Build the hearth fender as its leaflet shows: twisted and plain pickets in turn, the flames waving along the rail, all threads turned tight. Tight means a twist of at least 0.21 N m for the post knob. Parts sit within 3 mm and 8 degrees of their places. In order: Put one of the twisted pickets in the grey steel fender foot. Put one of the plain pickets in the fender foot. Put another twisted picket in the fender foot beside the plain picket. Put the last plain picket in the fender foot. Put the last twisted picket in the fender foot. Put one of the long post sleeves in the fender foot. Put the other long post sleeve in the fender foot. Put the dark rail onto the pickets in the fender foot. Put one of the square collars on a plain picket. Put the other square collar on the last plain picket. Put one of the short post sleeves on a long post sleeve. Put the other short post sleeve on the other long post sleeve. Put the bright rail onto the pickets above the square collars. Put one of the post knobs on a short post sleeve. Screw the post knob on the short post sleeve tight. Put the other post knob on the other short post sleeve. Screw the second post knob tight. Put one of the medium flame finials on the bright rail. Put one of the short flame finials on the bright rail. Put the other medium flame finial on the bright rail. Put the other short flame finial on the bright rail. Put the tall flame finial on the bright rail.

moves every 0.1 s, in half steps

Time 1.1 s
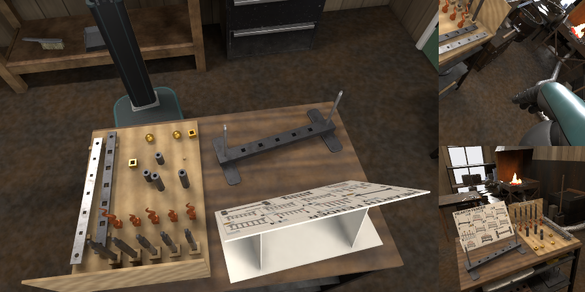C558 R316629401500600500529500404096t515488623i521606624m504606625r487607622l472604602e262601489

R502498501
B502502503
B509507510
R504500501 B518514520
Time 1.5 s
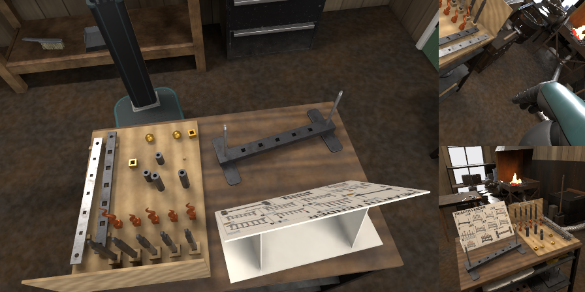C558 R320629399500600500530500405096t515488623i521606624m504606625r487607622l472604602e264601487

B527522530
B535528539
B542534546
B546538552
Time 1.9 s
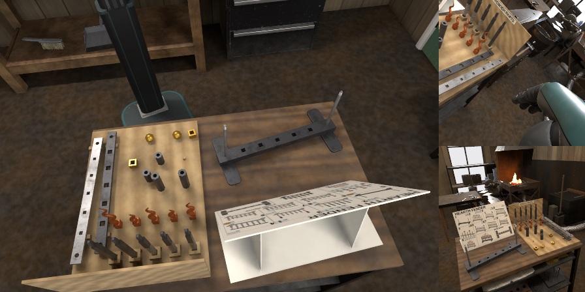C558 R352629381500600500542500409096t515488623i521606624m504606625r487607622l472604602e283601464

R502500501 B549542556
B551543559
B552544559
B551543558
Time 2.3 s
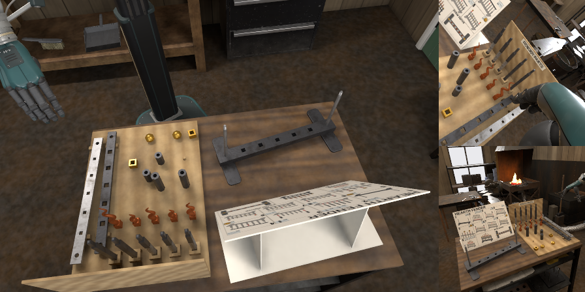C558 R401629363500600500557500418096t515488623i521606624m504606625r487607622l472604602e318601434

B548541555
B544537551
B538532544
B532526536
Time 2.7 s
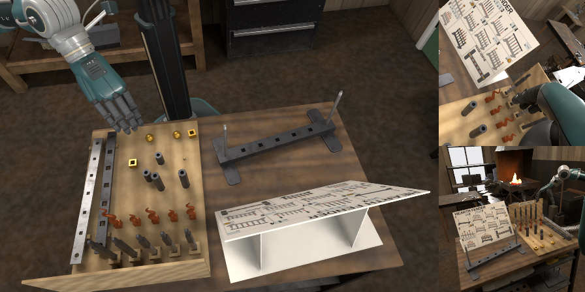C558 R444629356499600500568501427096t515488623i521606624m504606625r487607622l472604602e353601413

B524519527
B516512518
B507505508
hold
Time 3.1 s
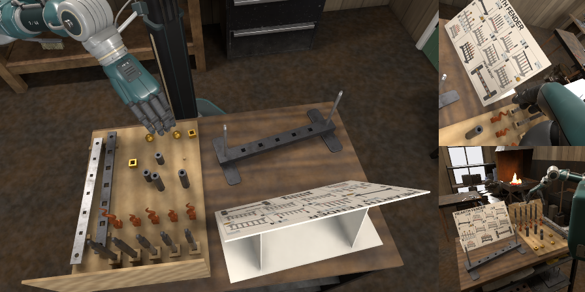C558 R457629354499600500571501430096t515488623i521606624m504606625r487607622l472604602e367601407

hold
hold
hold
hold
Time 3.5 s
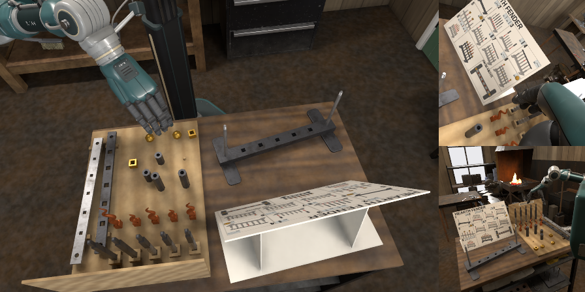C558 R456629355500600500571500430096t515488623i521606624m504606625r487607622l472604602e367601406

hold
hold
hold
hold
Ri501500500r500494501l500499500
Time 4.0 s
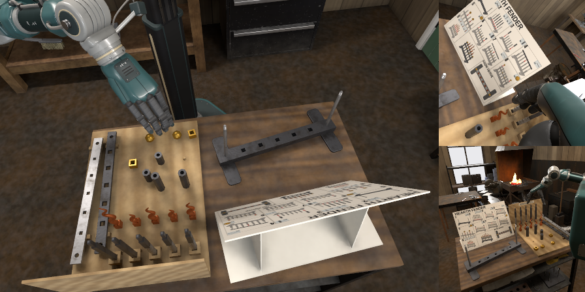C558 R457629355500600500571500430096t515488623i521606624m504606625r487607622l472604602e367601406

Ri502500500m501500500r500467498l502482507
Rm502500500r502438474l505451500
Ri502500500m502500500r502444453l507437475
Rr503467451l505454453
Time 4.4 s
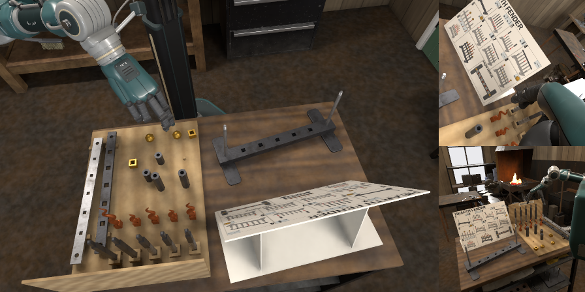C558 R457629355500600500571500430096t515488623i523605624m506606625r490543588l477545593e367601406

Rr502492471l503482460
Rl500499479
Rl501500496
R504488501496496502500t500505501i500492501m500495500r500501496l501501496
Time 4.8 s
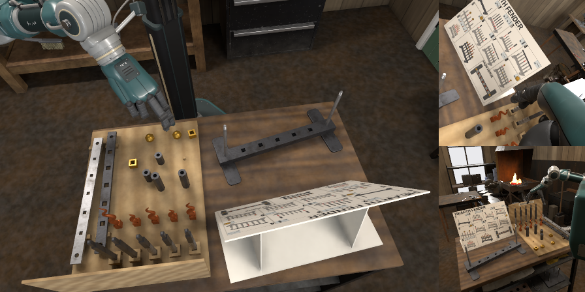C558 R457629355499600500571500430096t515488623i524605624m506606625r490539570l479538562e367601406

R510466493486490505500t500510501i500486501m500489500
R518444481474482508500t500511501i500486501m500488500l500501498
R528432468463476513500t500513500i500489500m500488500
R533430457457470516500t500512500i500489500m500488500
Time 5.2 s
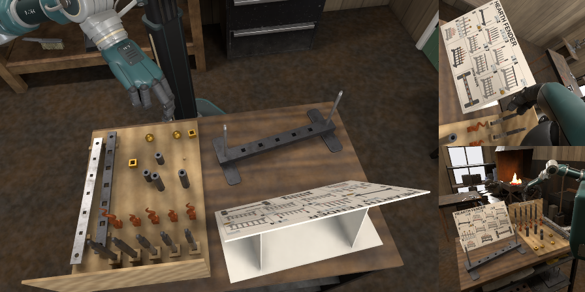C558 R461617348494598479581493442073t515502624i524588626m506592625r490540567l479539560e370598401

R531434453454468516500t500513500i500489500m500488500
R527438453453468513500t500514500i500489500m500488500
R523442455453468513500t500512500i500488500m500488500
R522444452452468515500t500510500i500489500m500488500
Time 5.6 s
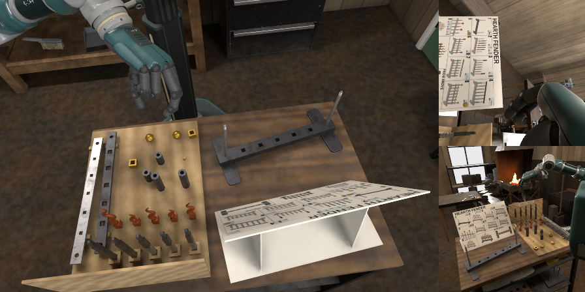C558 R466604336492584446593487466043t515517624i524574626m506577625r490540567l479539560e375594395

R522448449454468516500t500509500i500494500m500493500
R523452445454468516500t500502500i500497500m500495500
R523454440452468515500t500503500m500497500
R524460436453470513500t500501500i500498500m500498500
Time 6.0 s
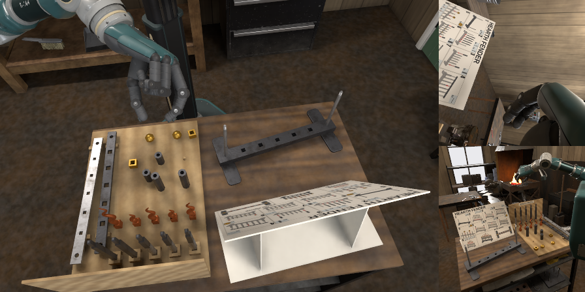C558 R472593322499561421599492493032t515522624i524569626m506570625r490540567l479539560e378592392

R526472430457472511500t501510498i499494498m500495498r500500498l500500498
R523488435465476511500t500501500i500499500m500499500r500500499l501500500
R517504453474482508500t499500500i500501500l500500501
R510510475485490504500t499497501r500500501l500500501
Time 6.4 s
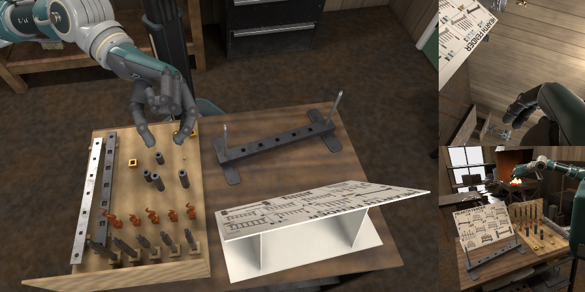C558 R476591309509542410600499510027t515525624i524568625m506568625r490540566l479539560e380590389

R505506494492496501500i500502500
R502500501497498500500
hold
hold
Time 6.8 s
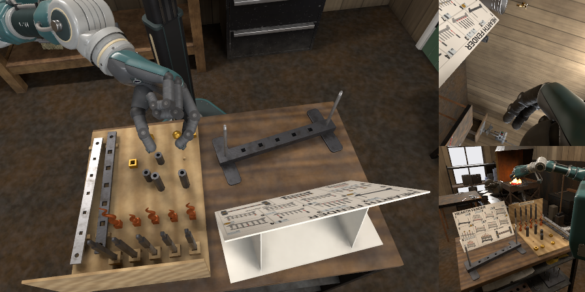C558 R476591308510541409599500511029t515525624i524569625m506568625r490540566l479539560e381590389

R501500506
R501508506e499512502
R499520504e500526500
R500532503e500538500
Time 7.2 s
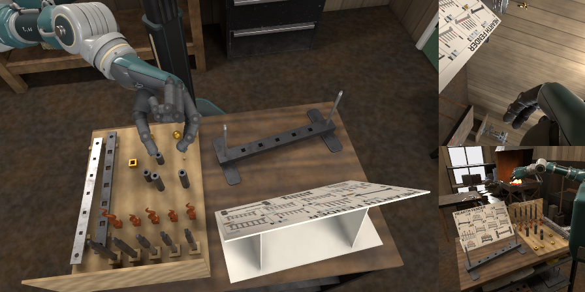C558 R476595308510541409599500511029t515525624i524569625m506568625r490540566l479539560e380593389

R500542503e500544500
R502552504e498548503
R499556504e498550503
R499552504e498550503
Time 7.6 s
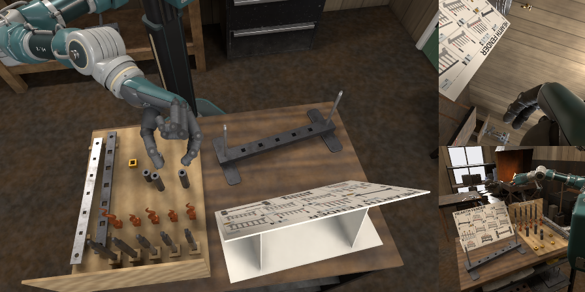C558 R476606308510541409599500511029t515525624i524569625m506568625r490540566l479539560e380602389

R499544504e499548502
R502544504e499546502
R502544504e499546502
R500544503e499546502
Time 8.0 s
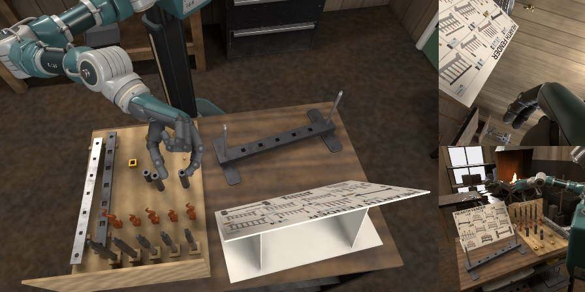C558 R477616308510541409599500511029t515525624i524569625m506568625r490540566l479539560e380612389

R499542504e499546502
R499542504e499546502
R500542503e499546502
R500544503e499546502
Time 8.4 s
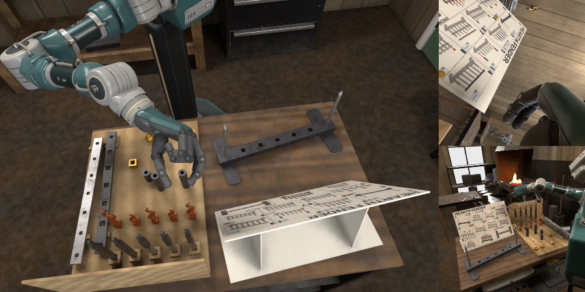C558 R477625308510541409599500511029t515525624i524569625m506568625r490540566l479539560e380622389

R500542503e499546502
R499542504e499546502
R500536503e500544500
R502526504e501540498
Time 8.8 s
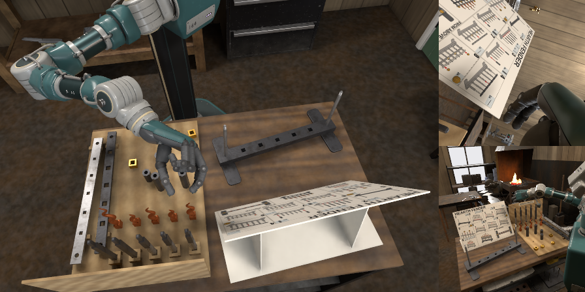C558 R476634308510541409599500511029t515525624i524569625m506568625r490540566l479539560e380631389

R502512504e501522498
hold
hold
hold
hold
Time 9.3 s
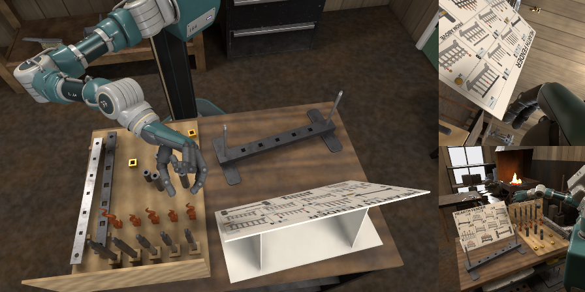C558 R477635308510541409599500511029t515525624i524569625m506568625r490540566l479539560e381634389

hold
R496518492
R494538478
R492560470500502500500
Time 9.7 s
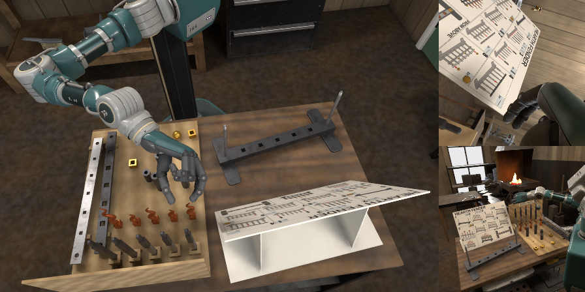C558 R476640305510541409599500511029t515525624i524569625m506568625r490540566l479539560e380634389

R495572466
R497572466502502501500
R502564467
R504546474
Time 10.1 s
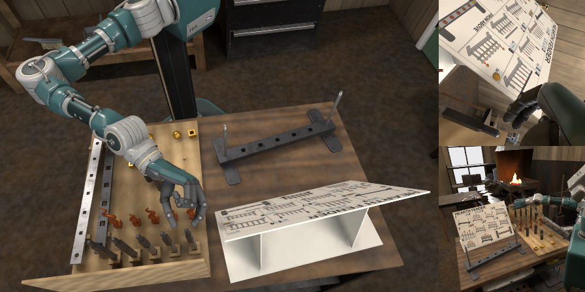C558 R475655297508542410600501509029t515525624i524569625m506568625r490540566l479539560e382634388

R503528482
R503512492
hold
hold
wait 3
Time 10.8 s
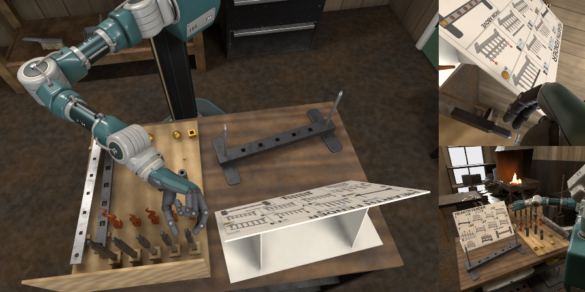C558 R476658295508542409600501510029t515525624i524569625m506568625r490540566l479539560e384634387

R500498507
hold
hold
hold
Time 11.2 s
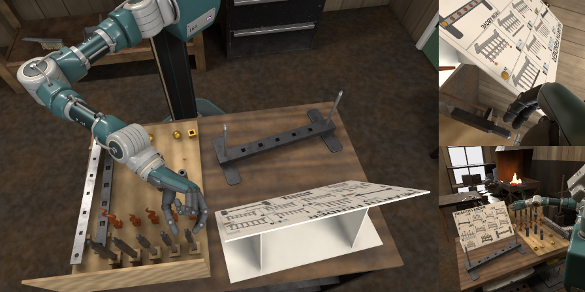C558 R475658296508541409600501510029t515525624i524569625m506568625r490540566l479539560e383634387

R502516504
R503534502
R503540502
R500536503
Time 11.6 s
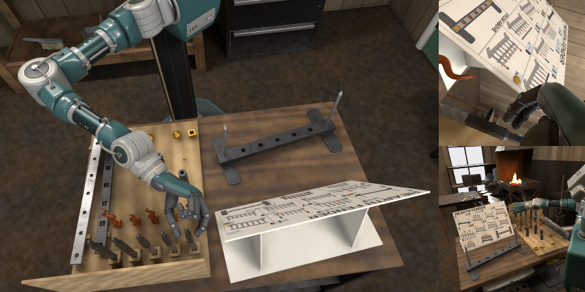C558 R476664295508542409600501510029t515525624i524569625m506568625r490540566l479539560e384634386

R500530503
R500524503
R502514504
hold
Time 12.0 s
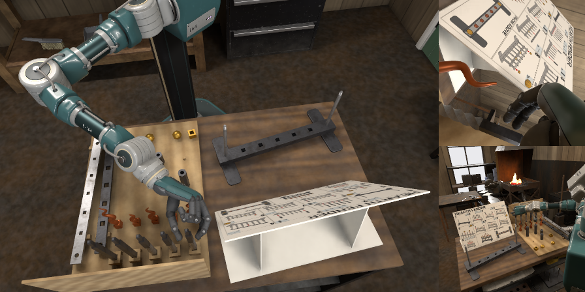C558 R476669295508542409600501510029t515525624i524569625m506568625r490540566l479539560e384635386

hold
R499498504
Rt501508500i497493500m498492500
Rt501514500i498494501m498493501
Rt501513500i499494500m498492500
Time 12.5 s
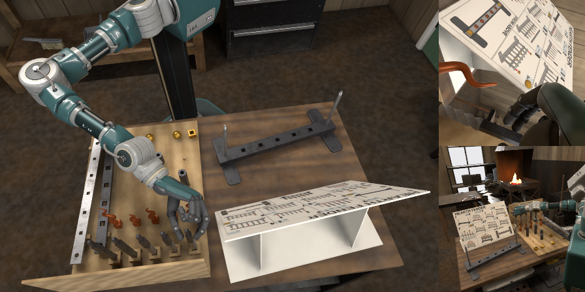C558 R476669296509542409600501510018t515531625i521564626m504563626r490540566l479539560e384635386

Ri500494500m500491498
Ri500492499m500490497
Rt500506499i499493499m501490497
Rt500510497i499492498m501490496
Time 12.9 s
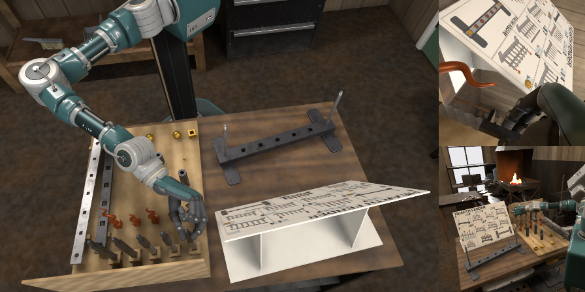C558 R476669296508542409600501510008t516535626i522558626m504558626r490540566l479539560e384635386

Rt501515495i499491498m501489495
Rt500518494m500488494
Rt500520493i499491497m500488493
Rt500523492i499488495m500487493
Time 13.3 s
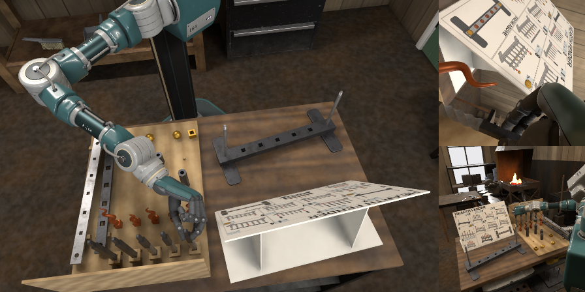C558 R476669296508542409600501510007t515535625i521557626m503556625r490540566l479539560e384635386

hold
hold
R500474503498500499500
R502450504t498510497m503494497
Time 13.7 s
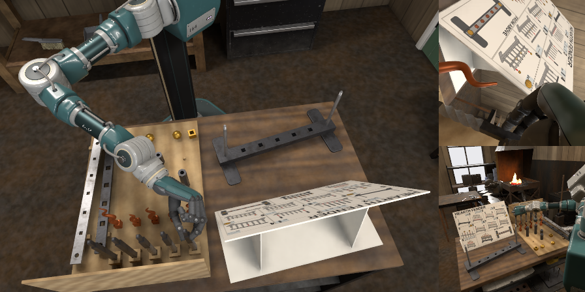C558 R476668295508542409600501510006t514534626i521556625m501555625r490540566l479539560e384635386

R505434516t499514496m503491496
R509430531t500519494m503489495
R518434557t501525491m502489494
R530440578t501530488m502488493
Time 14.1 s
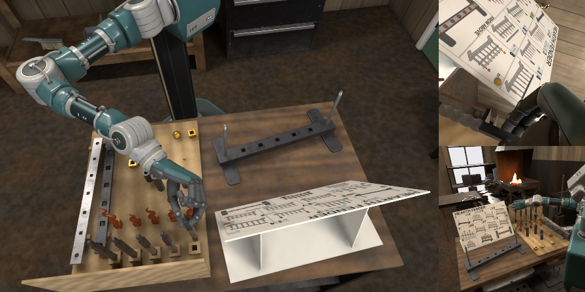C558 R478654301509541409600500510007t514533626i521555625m504555625r490540566l479539560e382634388

R544454593500498500500t501531487
R553466598
R561478596500498500500
R566486593500496500500
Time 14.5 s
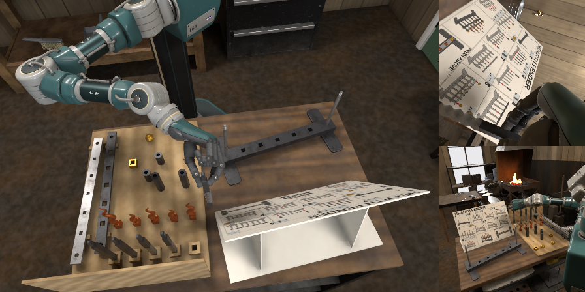C558 R489646321510541409599500511006t515535625i521556625m506556625r490540566l479539560e383633387

R571490589500494500500
R575494587500494500500
R579498585500494500500
R582500581500494500500
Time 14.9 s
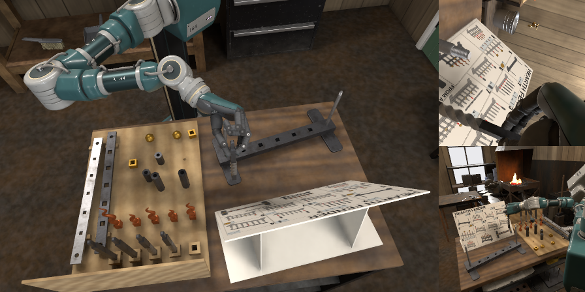C558 R505645338514541410599500515006t515535625i521556625m506556625r490540566l479539560e393631379

R584502578500494500500e576450464
R585504577500494500500
R586504575499494502500
R589512575500492503500
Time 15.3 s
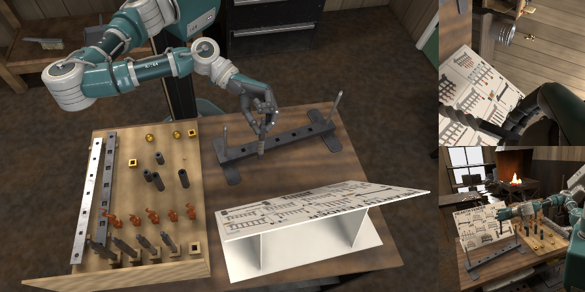C558 R523646354517541411598500519006t515535625i521556625m506556625r490540566l479539560e412622371

R590512570500492500500
R590514570498494499500e611486484
R590516570500494500500e610486491
R588518569500494500500e612492499
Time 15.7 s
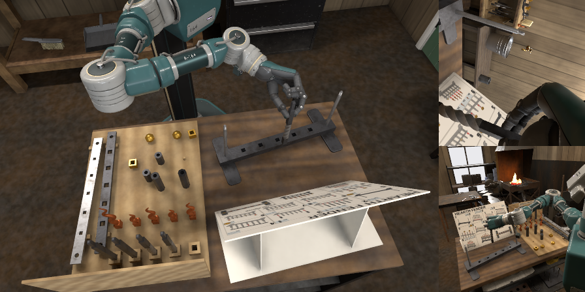C558 R543650368521541411597501524006t515535625i521556625m506556625r490540566l479539560e436619368

R587522568500494500500e611502507
R587526568500494500500e605506512
R579532562500494500500
R566536555498494499500
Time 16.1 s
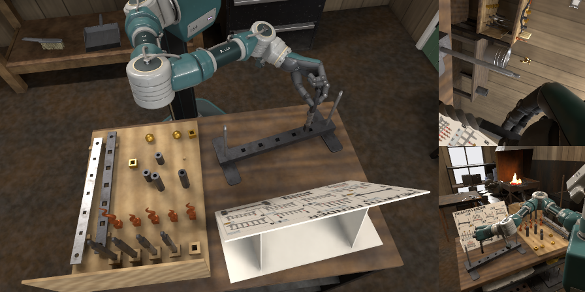C558 R561656382525541412596501528006t515535625i521556625m506556625r490540566l479539560e460620370

R542538538
R522534521
R507520507
hold
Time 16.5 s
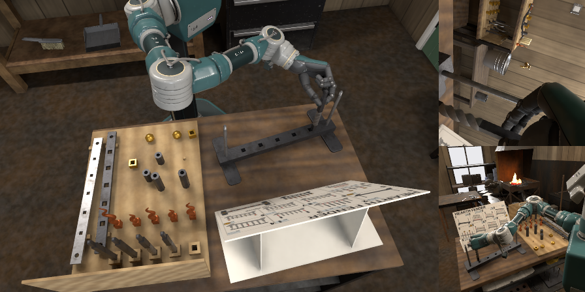C558 R567663387526541413596501529006t515535625i521556625m506556625r490540566l479539560e468625372

hold
hold
R499498504
R500500507500500503500
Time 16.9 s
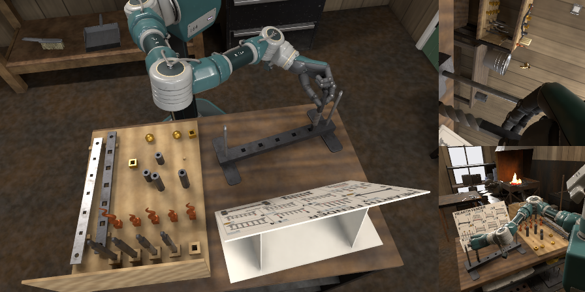C558 R567663387527541413596501529006t515535625i521556625m506556625r490540566l479539560e468625372

R499500509
R500498507499500502500
R498500506499502502500
R498500506500502503500
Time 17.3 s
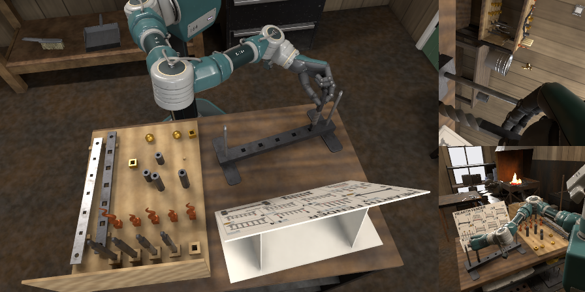C558 R567663388525541412596502529006t515535625i521556625m506556625r490540566l479539560e469625372

R500500507500500503500
hold
hold
R499498502
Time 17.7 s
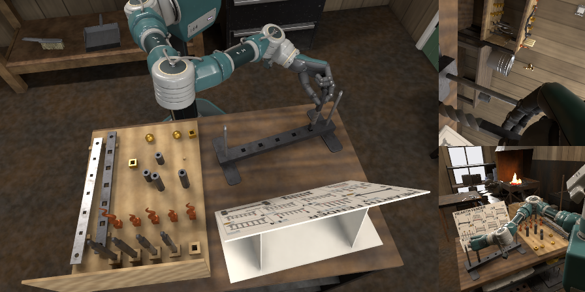C558 R567663388525542413596503529006t515535625i521556625m506556625r490540566l479539560e469624373

hold
hold
R500498503
hold
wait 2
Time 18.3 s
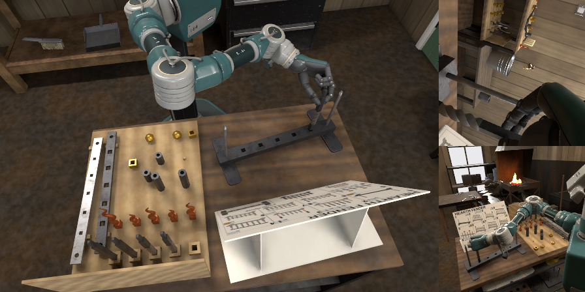C558 R567663388525542413596503529006t515535625i521556625m506556625r490540566l479539560e469624373

R500500503
R500504503
R500508503
R500506503
